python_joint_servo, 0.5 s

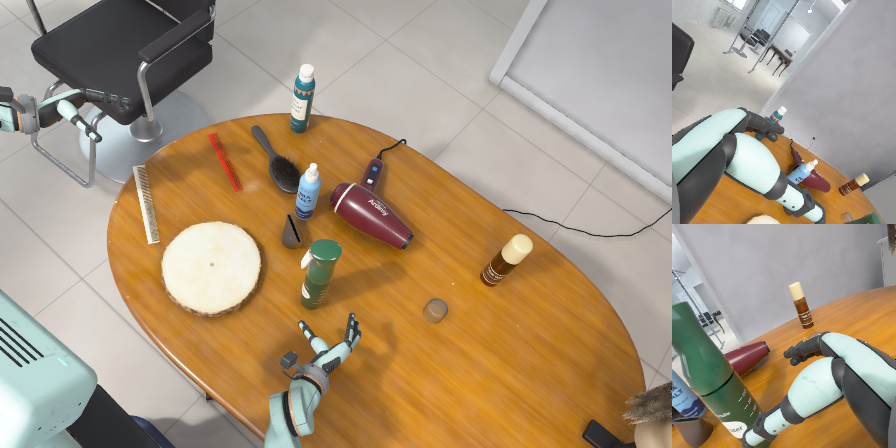R joints 18 20 -11 124 21 -64 112, 551 -153 136, 59 71 -38, 77 -64 0, 81, tips 13 -10 103, 18 89 104, 3 89 105. L joints 11 65 30 120 105 -58 100, 491 333 354, 37 -92 -14, -90 -39 17, 81, tips 13 10 103, 18 -89 104, 3 -89 105. Torso joints 194. Camera 183 -278 1157, 46 21 -86, 64 -76 15
right.servo_j([0.316, 0.357, -0.190, 2.160, 0.369, -1.109, 1.963])
right.gripper.move(0.081)
right.move_thumb(0.013, -0.010, 0.103)
right.move_index(0.018, 0.089, 0.104)
right.move_middle(0.003, 0.089, 0.105)
left.servo_j([0.185, 1.131, 0.530, 2.094, 1.835, -1.015, 1.746])
left.gripper.move(0.081)
left.move_thumb(0.013, 0.010, 0.103)
left.move_index(0.018, -0.089, 0.104)
left.move_middle(0.003, -0.089, 0.105)
torso.move(0.194)

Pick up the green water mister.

right.servo_j([0.407, 0.254, -0.263, 1.972, 0.217, -1.019, 1.967])
right.gripper.move(0.080)
right.move_thumb(0.013, -0.007, 0.105)
right.move_index(0.018, 0.086, 0.106)
right.move_middle(0.003, 0.087, 0.105)
